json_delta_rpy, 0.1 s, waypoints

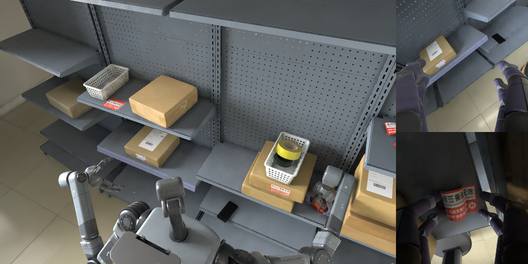R 707 -460 22, 0 0 -100, -35 -94 0, 81, tips 22 -53 176, 22 47 176, -22 48 176, -22 -47 176. L 297 598 175, 76 -21 -61, -51 -77 -37, 151, tips 22 88 176, 22 -88 176, -22 -88 176, -22 88 176. Camera -336 -337 1423, 63 37 -69, 47 -88 -5

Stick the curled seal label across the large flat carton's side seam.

{"right": {"position": {"x": 0.4, "y": 0.7, "z": -0.1}, "grip": 0.52, "thumb": {"thumb_x": 0.0, "thumb_y": -1.0, "thumb_z": 0.0}, "index": {"index_x": 0.0, "index_y": 7.0, "index_z": 0.0}, "middle": {"middle_x": 0.0, "middle_y": 5.0, "middle_z": 0.0}, "ring": {"ring_x": 0.0, "ring_y": -6.0, "ring_z": 0.0}}, "left": {"position": {"x": -0.2, "y": -0.1, "z": 0.4}}}
